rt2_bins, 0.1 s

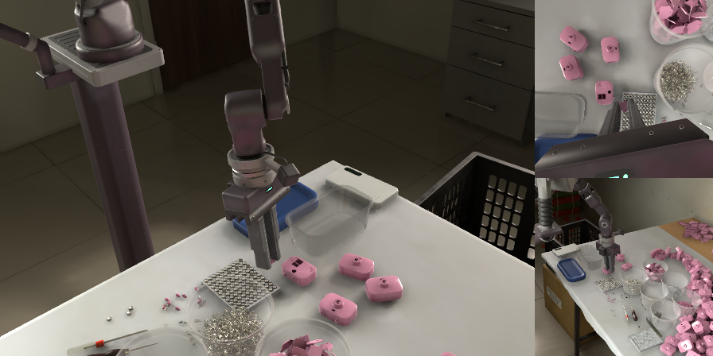R 585 -13 62, 15 -2 -99, 28 -96 6, 17. Camera 1175 -455 710, -66 51 -56, 64 77 -6

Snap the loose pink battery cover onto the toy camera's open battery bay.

0 132 131 127 128 136 121 228
